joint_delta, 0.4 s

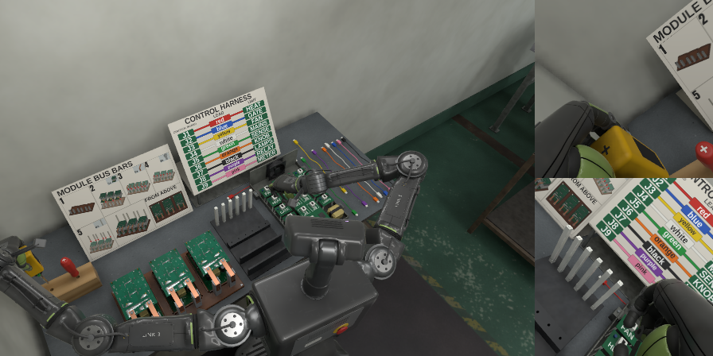R joints 121 52 -123 128 61 -47 64, 448 -134 173, 9 4 -100, 90 43 10, 9, tips 17 30 106, 18 64 108, 6 43 74, -10 40 66, -22 39 59. L joints 106 74 -80 43 93 -74 -24, 485 682 276, 6 -2 -100, -99 -13 -6, 36, tips 15 -21 125, 21 -72 126, 5 -71 125, -13 -64 122, -27 -66 109. Torso joints 402. Base. Camera -271 324 1339, 55 -31 -78, -43 -90 5

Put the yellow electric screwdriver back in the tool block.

R500500500500500500500499t500500500i499499500m500500500r500500500l500500499 L492490501472506490485485t504458483i499527490m500514495r500500500l500500500 B500500500
